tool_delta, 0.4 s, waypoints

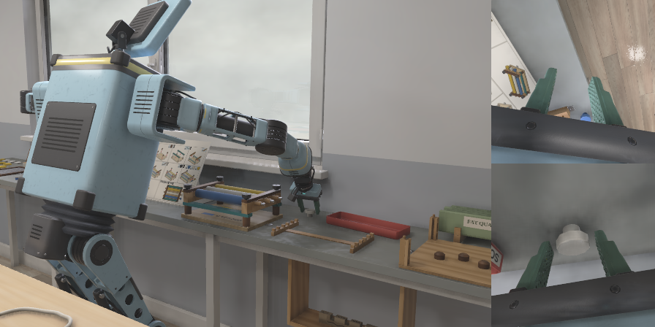R 256 486 1885, 24 87 44, -88 0 48, 54. L -548 297 2043, 0 100 1, -94 0 -34, 42. Base. Camera 1274, 0 16 99, 100 -1 0

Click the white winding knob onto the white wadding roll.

R502500506500500500500 L500500500 B500500500
